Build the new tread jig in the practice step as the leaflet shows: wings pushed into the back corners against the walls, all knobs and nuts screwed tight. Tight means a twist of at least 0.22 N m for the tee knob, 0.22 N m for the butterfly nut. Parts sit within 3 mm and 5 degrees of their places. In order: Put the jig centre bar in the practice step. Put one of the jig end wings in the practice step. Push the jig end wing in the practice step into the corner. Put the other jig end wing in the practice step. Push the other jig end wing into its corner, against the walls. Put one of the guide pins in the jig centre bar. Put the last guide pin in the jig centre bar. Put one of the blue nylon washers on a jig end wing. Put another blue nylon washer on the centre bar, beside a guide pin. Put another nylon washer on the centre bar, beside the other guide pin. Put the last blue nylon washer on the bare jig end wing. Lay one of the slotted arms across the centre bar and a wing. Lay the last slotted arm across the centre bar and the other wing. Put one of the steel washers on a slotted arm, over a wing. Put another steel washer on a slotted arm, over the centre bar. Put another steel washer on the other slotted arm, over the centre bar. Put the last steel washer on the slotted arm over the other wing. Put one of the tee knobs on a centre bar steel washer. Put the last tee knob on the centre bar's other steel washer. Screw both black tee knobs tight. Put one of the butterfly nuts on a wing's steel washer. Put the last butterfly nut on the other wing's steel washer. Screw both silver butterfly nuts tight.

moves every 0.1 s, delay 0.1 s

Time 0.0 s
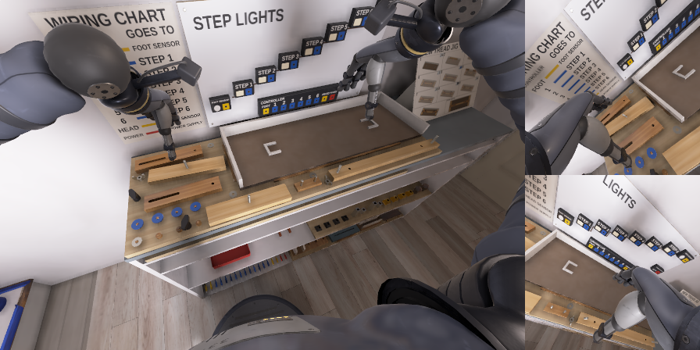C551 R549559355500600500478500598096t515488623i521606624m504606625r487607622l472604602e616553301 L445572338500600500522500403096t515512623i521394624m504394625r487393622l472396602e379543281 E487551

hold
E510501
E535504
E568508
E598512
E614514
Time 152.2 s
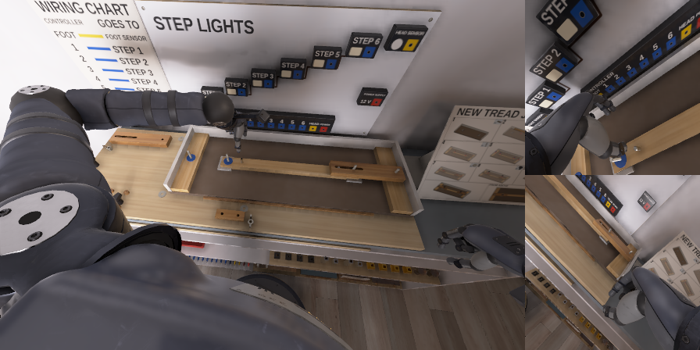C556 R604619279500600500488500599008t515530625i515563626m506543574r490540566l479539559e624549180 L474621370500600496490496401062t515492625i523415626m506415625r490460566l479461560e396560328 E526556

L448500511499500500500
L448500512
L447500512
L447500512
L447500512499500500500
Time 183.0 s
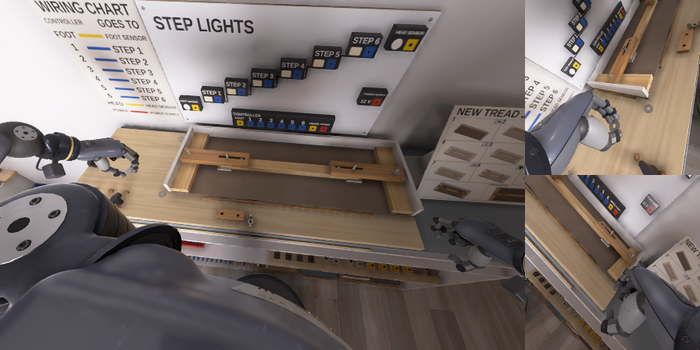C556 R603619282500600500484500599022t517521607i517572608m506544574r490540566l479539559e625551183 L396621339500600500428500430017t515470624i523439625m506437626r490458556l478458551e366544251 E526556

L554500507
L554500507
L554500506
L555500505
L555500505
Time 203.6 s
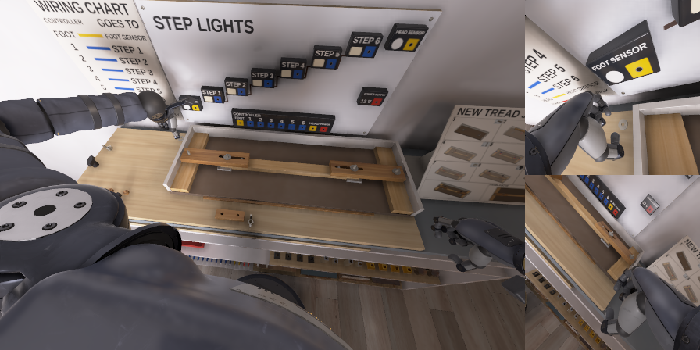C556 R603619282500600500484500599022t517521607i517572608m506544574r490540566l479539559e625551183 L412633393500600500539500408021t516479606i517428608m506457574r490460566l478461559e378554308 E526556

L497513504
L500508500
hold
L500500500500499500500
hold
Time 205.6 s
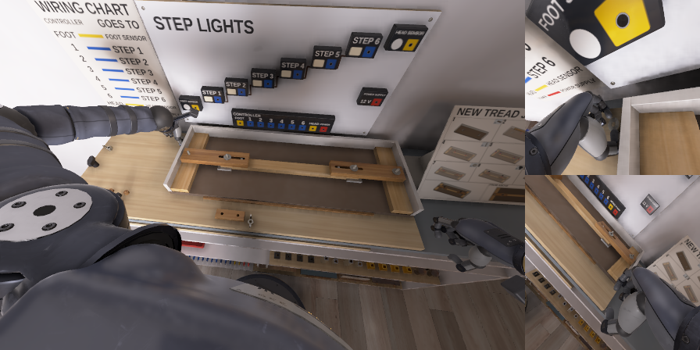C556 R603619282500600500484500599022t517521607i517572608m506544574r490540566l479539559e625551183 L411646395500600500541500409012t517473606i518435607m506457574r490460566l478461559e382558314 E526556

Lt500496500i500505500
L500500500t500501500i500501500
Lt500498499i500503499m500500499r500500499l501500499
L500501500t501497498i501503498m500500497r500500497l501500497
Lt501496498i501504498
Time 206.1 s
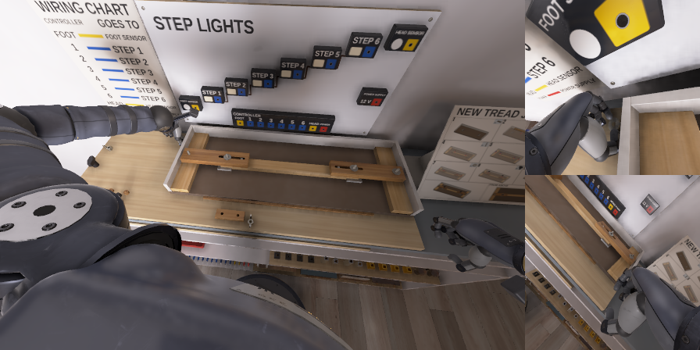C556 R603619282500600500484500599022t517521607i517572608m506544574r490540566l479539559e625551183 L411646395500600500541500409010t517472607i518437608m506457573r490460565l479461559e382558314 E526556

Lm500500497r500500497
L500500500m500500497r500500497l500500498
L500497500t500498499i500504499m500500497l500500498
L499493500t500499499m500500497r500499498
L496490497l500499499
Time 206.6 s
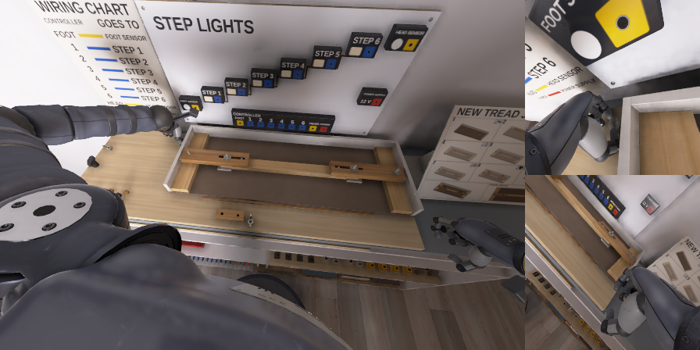C556 R603619282500600500484500599022t517521607i517572608m506544574r490540566l479539559e625551183 L411645395500600500541500409010t518471607i518437608m506456568r491460561l479460555e382558313 E526556

L493490493
L493494491m500500501r499499500
L497496491
L501488492500502500500
L505477493500504500500
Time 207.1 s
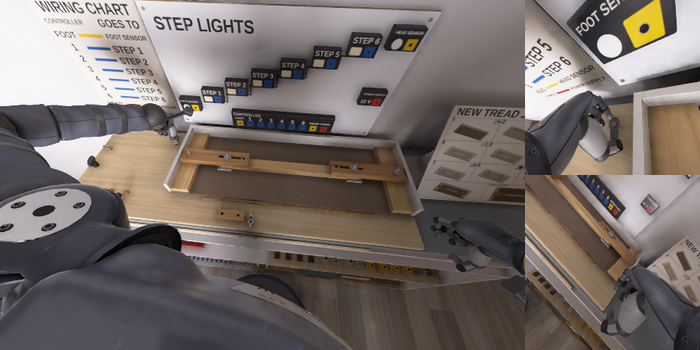C556 R603619282500600500484500599022t517521607i517572608m506544574r490540566l479539559e625551183 L409641391500600500540500409010t518471607i518437608m506457568r490459560l479459554e379555310 E526556

L511470485500508500500
L519470476500513500500
L523477470500516500500
L524485468500517500500
L524491468499517500500t500498499
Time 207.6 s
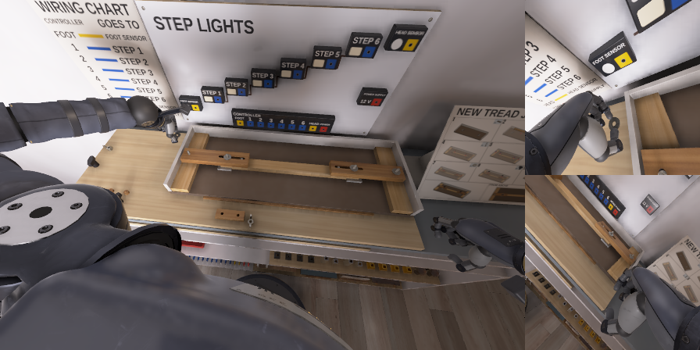C556 R603619282500600500484500599022t517521607i517572608m506544574r490540566l479539559e625552183 L418628380499600501520501402010t518471607i518437608m506456568r490459560l478459554e373550300 E526556

L524494469499517499500i501504498m500500499r500500499
L522497473499515499500t500497499i501505498
L518499478500513500500t500497498m500499498r500499498l500500499
L513501484500509500500m500499498
L508503489499506499500t500499498i501503498m500500499
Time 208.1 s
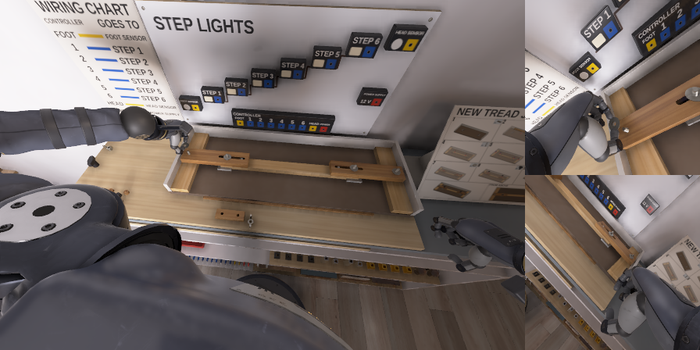C556 R603619282500600500484500599022t517521607i517572608m506544574r490540566l479539559e625552183 L429625366500600501493501400010t518471607i518437608m506456567r490458559l478459554e370546293 E526556

L504502495m500500501r500500501l501500500
Ll501500501
L500500500500500500500
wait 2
L499502499
L499505499
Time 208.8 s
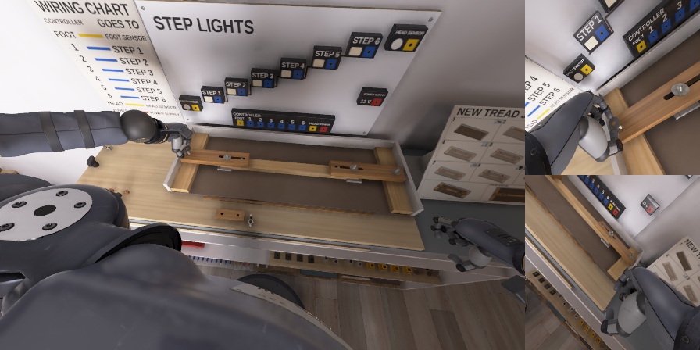C556 R603619282500600500484500599022t517521607i517572608m506544574r490540566l479539559e625551183 L431626364500600500489500401010t518472606i518437608m506456567r490458560l479459554e370546292 E526556

L499505499
L500504499
L500504500
L500504500
hold
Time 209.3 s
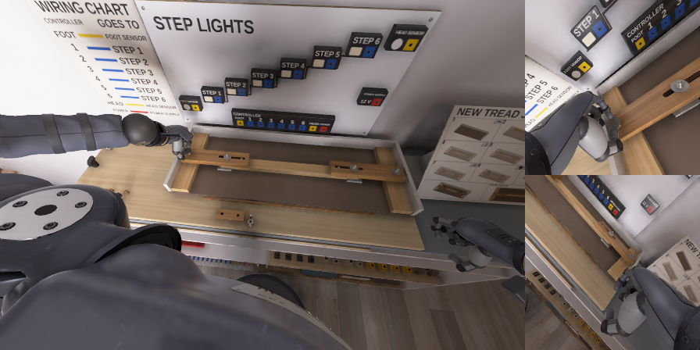C556 R603619282500600500484500599022t517521607i517572608m506544574r490540566l479539559e625551183 L430628364500600500489500401010t518472606i518437608m506456567r490458560l479459554e370546293 E526556

hold
hold
L501503500
L501507500
L500507500
L500505500t500499500i500503499m500500501
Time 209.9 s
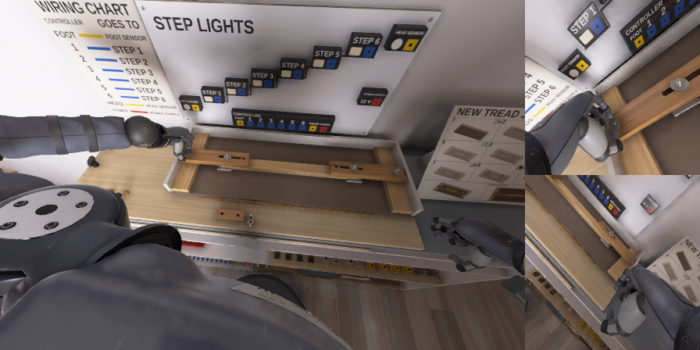C556 R603619282500600500484500599022t517521607i517572608m506544574r490540566l479539559e625551183 L431630364500600500489500401010t518472606i518437608m506456567r490458560l479459554e371546294 E526556

Li500501500m500500501
L500501500t500501500i500499500m500500499
Lt500503500i500497500m500500499
Lt500505501i500496500
Lt499507501i499492500m500501503r500500502l500500502
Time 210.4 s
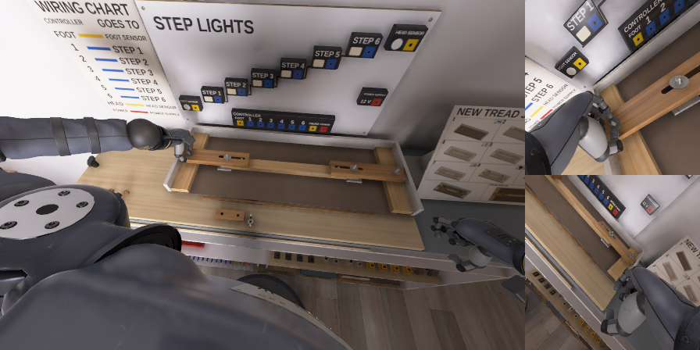C556 R603619282500600500484500599022t517521607i517572608m506544574r490540566l479539559e625551183 L431632364500600500489500401012t518472606i518436608m506456567r490458560l479459554e371547294 E526556

Lt499505500m500501505l500502503
Li499495500m500500505
Lm500500504r500500502l500501503
Lm500500503r500500502
Lr500500502
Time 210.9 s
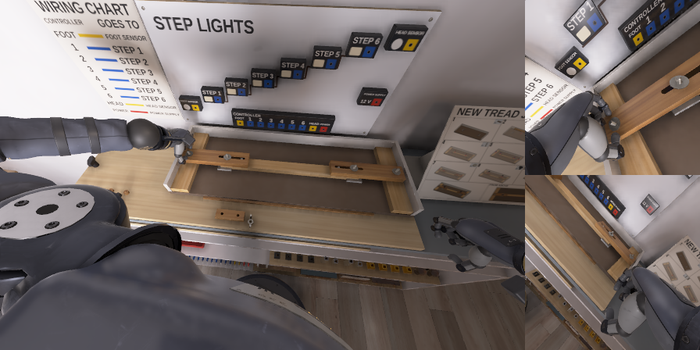C556 R603619282500600500484500599022t517521607i517572608m506544574r490540566l479539559e625551183 L431632364500600500489500401022t517479607i517428608m506456573r490458563l478461558e371547294 E526556

Lr500500502l501500501
Lr500501501
Lr500501501
Lr500501501
L500498500
L500489500r500501501
L500479500
L500473499
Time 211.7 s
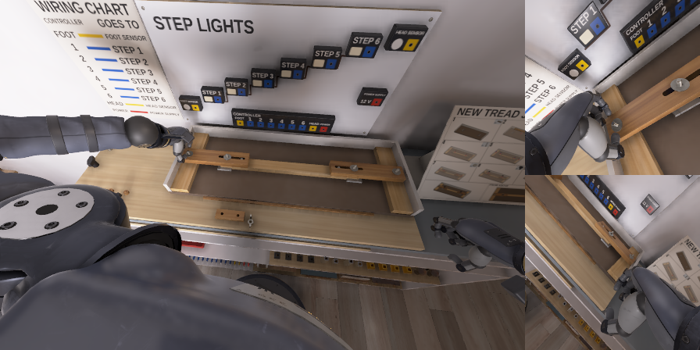C556 R603619282500600500484500599022t517521607i517572608m506544574r490540566l479539559e625551183 L430629364500600500489500401022t517479607i517428608m506457574r490460566l479461559e371546293 E526556

L500474499
L500485500
L500495500
hold
hold
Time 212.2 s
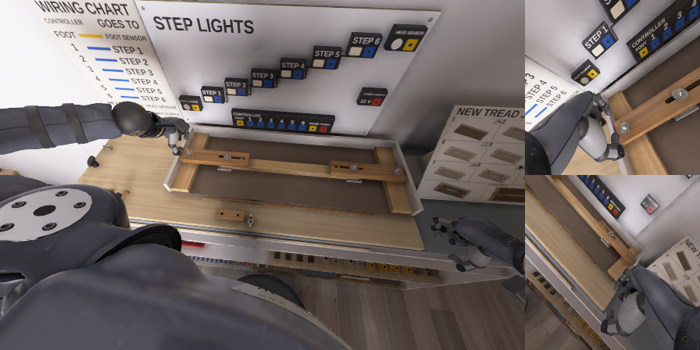C556 R603619282500600500484500599022t517521607i517572608m506544574r490540566l479539559e625551183 L430620363500600500489500401022t517479607i517428608m506457574r490460566l479461559e369544290 E526556

hold
Lt500501503i499496505m499500504
Lt501510513i500486515m499495523
Lt501522517i503475517m498472544
Lt501529512i506474510m499448544
Lt500524504i506483502m500448528
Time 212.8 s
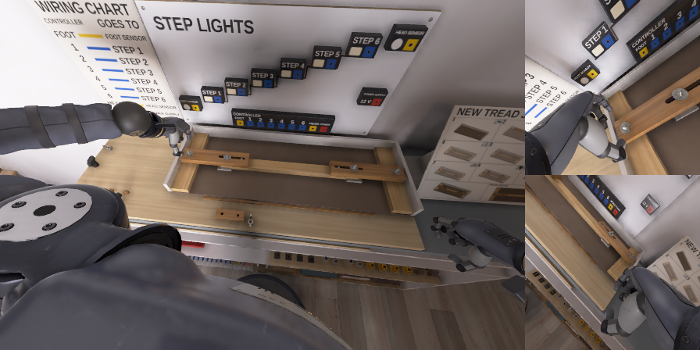C556 R603619282500600500484500599022t517521607i517572608m506544574r490540566l479539559e625551183 L430620363500600500489500401053t518494622i518407625m504444609r490460566l479461559e369544290 E526556

Lt498513500i505492499m503464508
Lt497505499m502481500
Lm501491500
L499500499500501500500t499495501i500504501m500505500e498503496
L493500495500508500500t500488501i500512501m500512500
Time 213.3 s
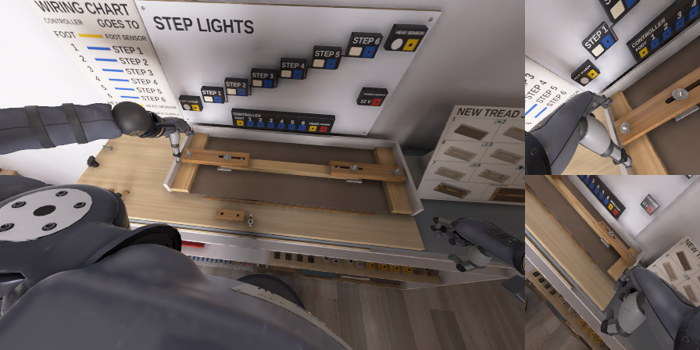C556 R603619282500600500484500599022t517521607i517572608m506544574r490540566l479539559e625551183 L430620363500600500489500401096t515512623i524394624m506394625r490460566l479461559e369544290 E526556

L486500489500514500500t500484501i500512501
L481500486500518500500t500487500i500511500m500512500
L481500485500519500500t500488500i500511500m500512500
L482500486500519500500t500487500i500511500m500512500
L482500486500519500500t500486500i500511500m500512500
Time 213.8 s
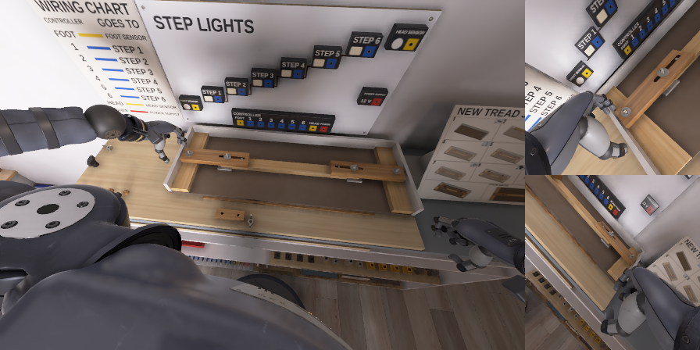C556 R603619282500600500484500599022t517521607i517572608m506544574r490540566l479539559e625551183 L423620357500600500462500408064t515492624i524413626m506414625r490460566l479461559e367538280 E526556

L483500487500518500500t500488500i500511500m500512500e501484487
L482500488500517500500t499500500i500504500m500503500e499495486
L482500487500518500500t500497499i500503499m500502499r500500499l500500499e497507484
L482501486500519500500t500498500i500505500m500503500r500499500l500500501
L483501486500520500500r500499500
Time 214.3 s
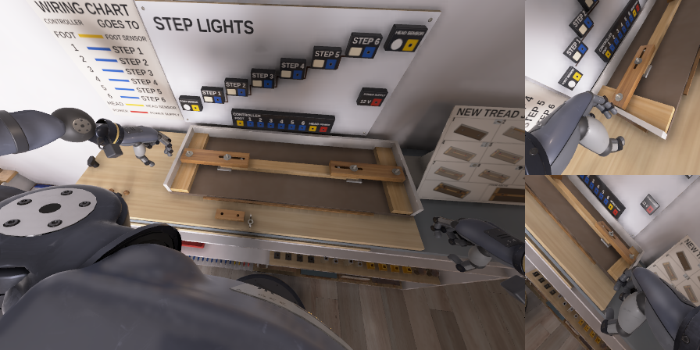C556 R603620282500600500484500599022t517521607i517572608m506544574r490540566l479539559e625552183 L413621350499600500434500425042t515481624i524424625m506424625r490460566l479461559e367534271 E526556

L483501486500520499500t500501500i500501500m500500501r500500501l500500501
L483501486500520499500t500496500i500502500m500502500r500500499l500500499
L482501486500520500500t500499500m500501500r500501500l500500499
L481501486500519501500t500497500i500503500
L481501486500519500500t499500500i500501500
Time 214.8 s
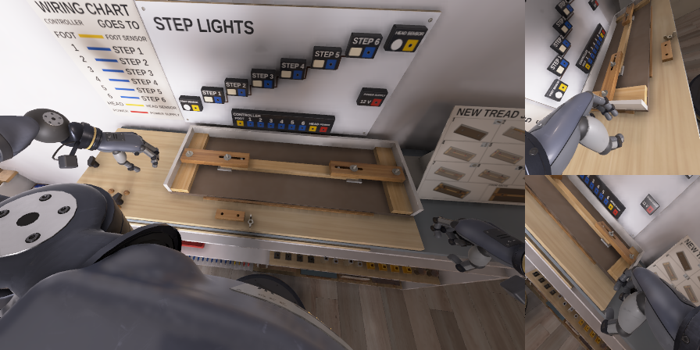C556 R603620282500600500484500599022t517521607i517572608m506544574r490540566l479539559e625552183 L403621342500600500411501454034t515478624i524429626m506428625r490460566l479461559e365542264 E526556

L482502486500519500500t499500500l500500501
L482502486500519501500t500501500
L482502486499519501500
L482503486499519500500t501500500
L482503487500519500500
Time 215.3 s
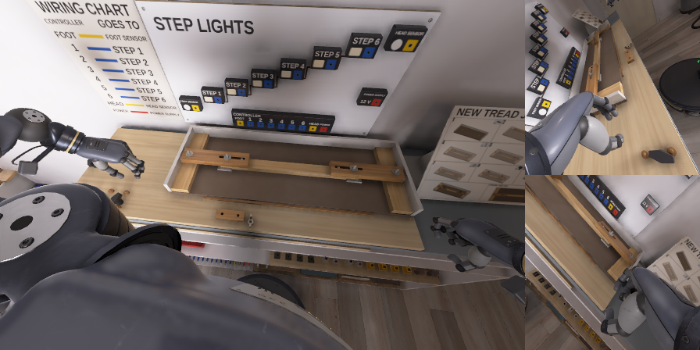C556 R603620282500600500484500599022t517521607i517572608m506544574r490540566l479539559e625552183 L393622335500600500401500488034t515478624i524429625m506429625r490460566l478461560e365545263 E526556

L482503487500519500500
L481504486499519500500
L481505486499519501500
L482507486500518501500
L483510486500518500500
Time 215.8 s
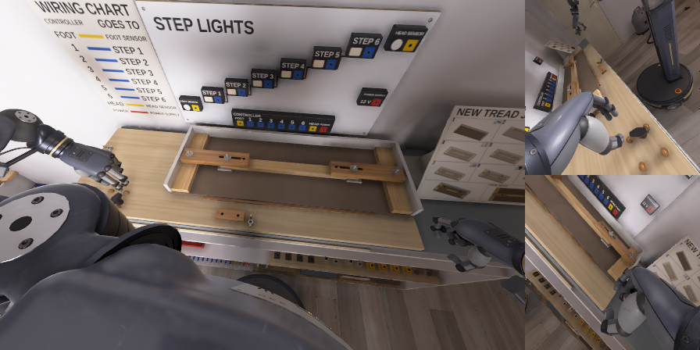C556 R603620282500600500484500599022t517521607i517572608m506544574r490540566l479539559e625552183 L383624327500600500403500523034t515478624i524429625m506429625r490460566l478461560e365546265 E526556

L487512490500514500500
L492513494500508501500
L497509498
L499503499499501500500
L500500500
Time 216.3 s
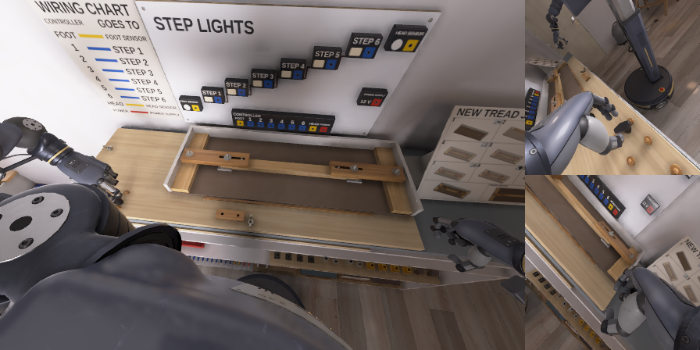C556 R603620282500600500484500599022t517521607i517572608m506544574r490540566l479539559e625552183 L378630323500600500408500540034t515478624i524429625m506429625r490460566l478461560e365546268 E526556

hold
hold
L501504500
L501509499500499500500
L501513499
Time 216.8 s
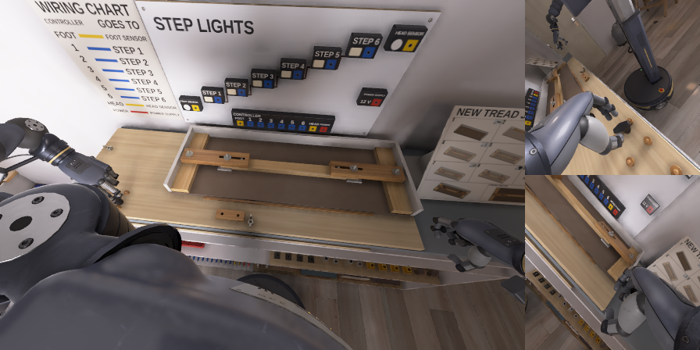C556 R603620282500600500484500599022t517521607i517572608m506544574r490540566l479539559e625552183 L379631323500600500408500540034t515478624i524429625m506429625r490460566l478461560e365546269 E526556

L501514500
L500512501
L500508500t500498500i500503500m500503500
L500504499t500495500i500505500m500505500
L500502500i500506500m500505500
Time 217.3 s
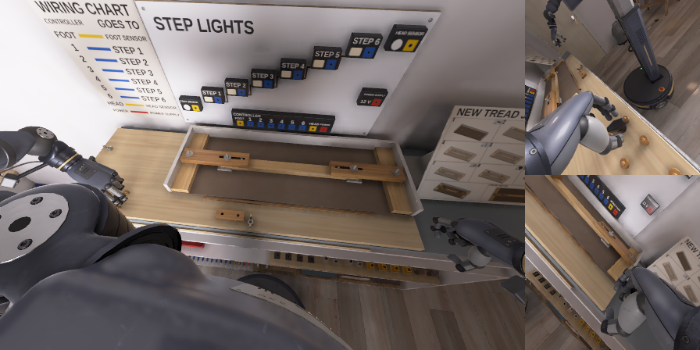C556 R603620282500600500484500599022t517521607i517572608m506544574r490540566l479539559e625552183 L379637323500600500408500539032t515477624i524431626m506430625r490460566l478461560e365548271 E526556

L500501500t500496500i500506500m500505500
Lt500496500i500506500m500505500
Lt500496500i500506500m500505500
Lt500496500i500506500m500505500
Lt499496500i500506500m500505500
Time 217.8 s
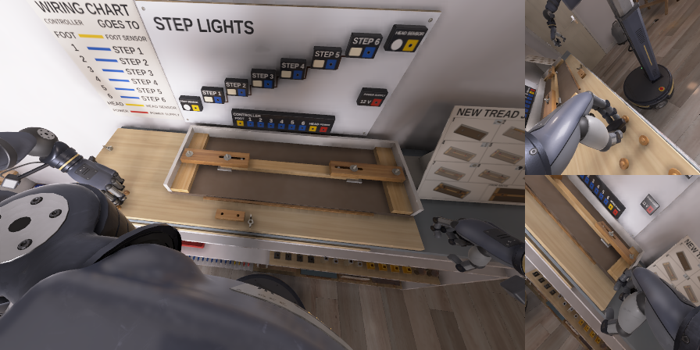C556 R603620282500600500484500599022t517521607i517572608m506544574r490540566l479539559e625552183 L379637323500600500408500539017t515471624i524439626m506438625r490460566l478461560e365548271 E526556

Lt500501500i500501500m500505500
Lt500498499i499503499m500501499
Lt501492498i499505498m500502498r500499499l501500499
Lt501485496i499507498m500504498r500500497l501500497
Lt502483495i499508497m500506497
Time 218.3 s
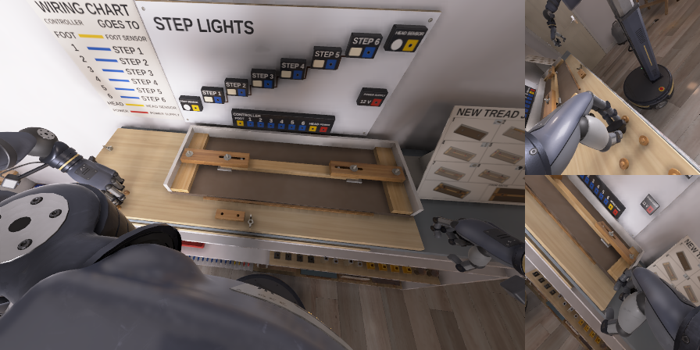C556 R603620282500600500484500599022t517521607i517572608m506544574r490540566l479539559e625552183 L379637323500600500408500539014t515471624i524442626m506441625r490460566l479461560e365548271 E526556

Lr500500497
L500494500t502485496i498509497m499507497r500500497l501499497
L501486500r500500497
L507477501r500500497
L516472501500499500500r500500497l500500498
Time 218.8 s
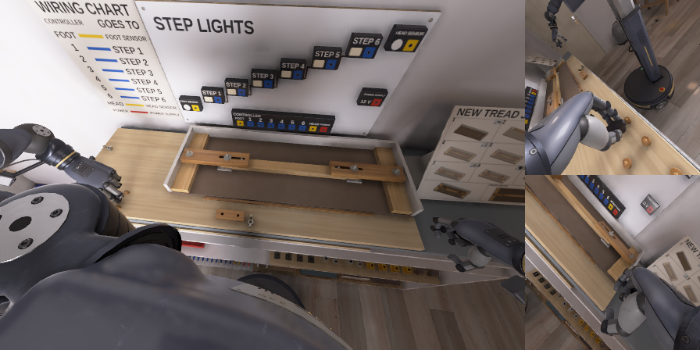C556 R603620282500600500484500599022t517521607i517572608m506544574r490540566l479539559e625552183 L379633323500600500408500539013t515469624i524442626m506441625r490460561l479460555e365547270 E526556

L530472503500497500500
L543475505500495500500r500499497l500500498
L551480507500495500500e500500497
L554485507500495500500
L555489508500495499500r499499499l500499499
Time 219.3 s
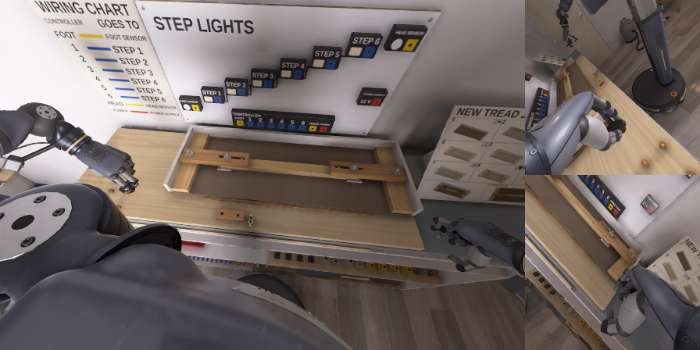C556 R603619282500600500484500599022t517521607i517572608m506544574r490540566l479539559e625551183 L400620326499600500406499533013t515469624i524442626m506441625r491459557l479460552e365544266 E526556

L555492507500494499500
L555495507500494499500
L556496507500495499500m500506498r500498499l500499499
L556497508500495500500
L556499508500494500500
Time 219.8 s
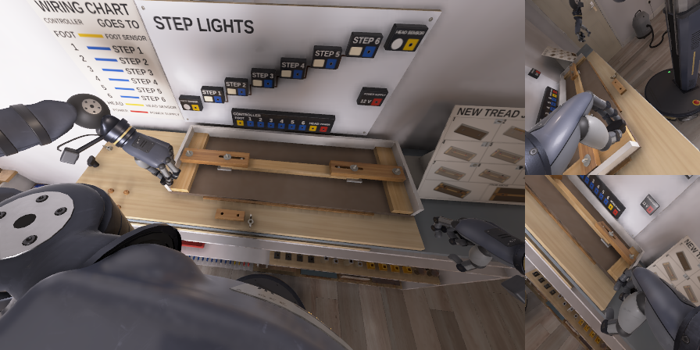C556 R603619282500600500484500599022t517521607i517572608m506544574r490540566l479539559e625551183 L430616330500600500403500524013t515469624i524442626m506441625r490458556l478459551e366545275 E526556

L556500508501494499500
L556500507501495499500
L556499507500495499500
L556500507500494499500
L556500508501494500500
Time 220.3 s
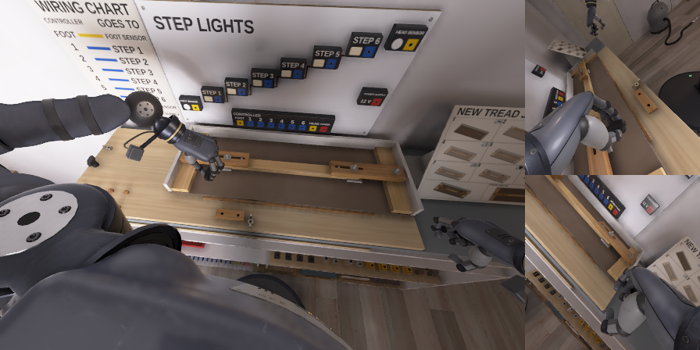C556 R603619282500600500484500599022t517521607i517572608m506544574r490540566l479539559e625551183 L460616334500600500401500514013t515469624i524442626m506441625r490457556l478458551e371549296 E526556

L556500508501495500500
L556499507500495499500e532509546
L556500507500494499500e538505545
L556500508501494500500e542505543
L556500507501494500500e546509539
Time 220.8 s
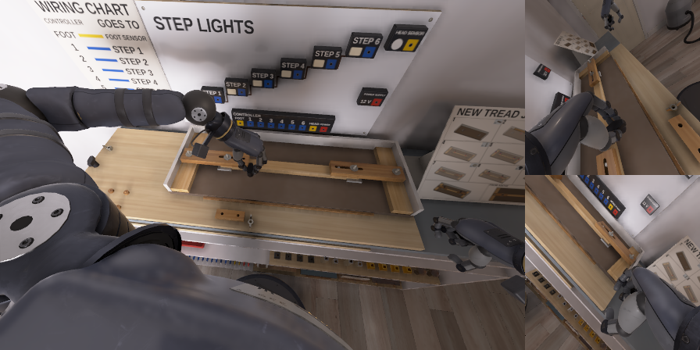C556 R603619282501600500484500599022t517521607i517572608m506544574r490540566l479539559e625551183 L490616338500600500400500504013t515469624i524442626m506441625r490457556l478458551e388555321 E526556

L556500508500494500500e547508535
L555500508500494500500
L555500508501495500500
L556500508501495499500
L556500508501494499500
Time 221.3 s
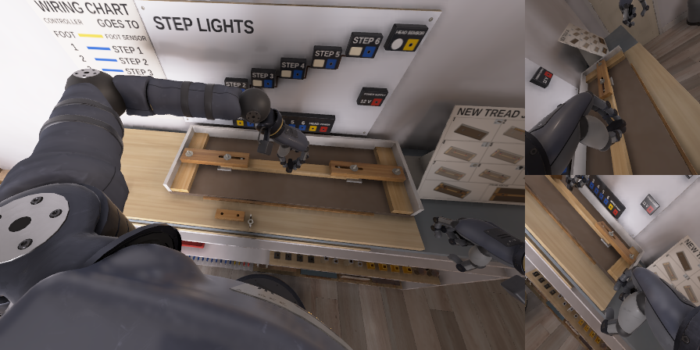C556 R603619282500600500484500599022t517521607i517572608m506544574r490540566l479539559e625551183 L520616341500600500400500494013t515469624i524442626m506441625r490457556l478458551e414558339 E526556

L555501508500494500500
L555501508500494500500e555501510
L555500508501494500500
L555500508501494500500
L553501508501495500500
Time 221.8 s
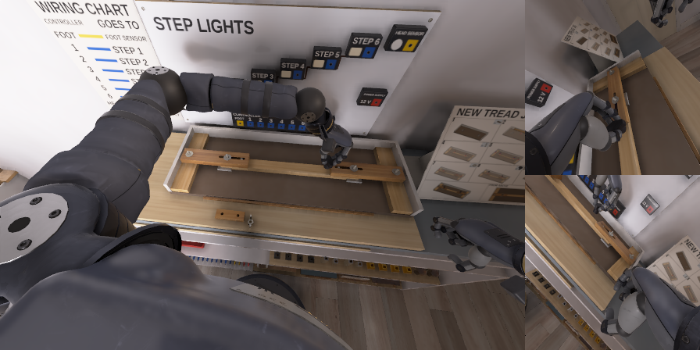C556 R603620282500600500484500599022t517521607i517572608m506544574r490540566l479539559e625552183 L551616345500600500401500483013t515469624i524442626m506441625r490457556l478458551e444560346 E526556

L546500508501495500500
L537500506501496499500t503485496
L526502505500497499500
L516503503500498500500
L507502502
